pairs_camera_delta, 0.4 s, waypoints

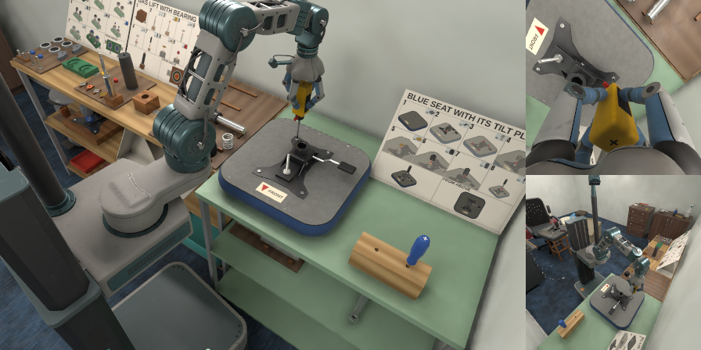R 121 -233 1189, -2 69 72, 61 -56 56, 35, tips 0 -26 157, 27 0 156, 0 27 157, -27 0 156. Base. Camera 921, 2 -69 -72

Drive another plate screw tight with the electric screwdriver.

position x=-1 y=+6 z=+5 rotation rx=+0.0 ry=+0.3 rz=+0.4 grip=-15 thumb thumb_x=+0 thumb_y=+28 thumb_z=-15 index index_x=-43 index_y=+1 index_z=-30 middle middle_x=+0 middle_y=-46 middle_z=-33 ring ring_x=+42 ring_y=+1 ring_z=-29 | base forward=+0 left=+0 turn_left=+0.0
